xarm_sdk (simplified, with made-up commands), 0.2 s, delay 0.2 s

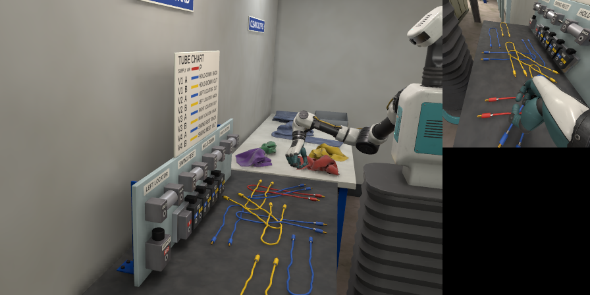R 378 -384 961, -40 14 -91, 49 87 -8, 0, tips 18 35 103, 19 56 104, 6 43 72, -10 40 64, -21 39 58. Base. Camera 282 1339 1510, 26 -93 -26, -96 -28 3
arm.set_servo_cartesian([378.2, -384.2, 961.3, -174.8, -24.2, 148.6])
arm.set_gripper_position(0)
arm.move_thumb(17.9, 35.1, 103.5)
arm.move_index(19.0, 56.4, 104.2)
arm.move_middle(6.1, 43.2, 72.2)
arm.move_ring(-9.8, 40.0, 64.3)
arm.move_little(-21.3, 39.2, 57.8)
base.move(0.0, 0.0, 0.0)

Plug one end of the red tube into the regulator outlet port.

arm.set_servo_cartesian([363.1, -330.9, 888.1, -179.9, -25.7, 158.1])
arm.set_gripper_position(86)
arm.move_thumb(17.6, 29.0, 106.9)
arm.move_index(18.0, 64.2, 108.2)
arm.move_middle(6.1, 43.2, 74.2)
arm.move_ring(-9.8, 40.1, 66.4)
arm.move_little(-21.0, 39.4, 59.5)
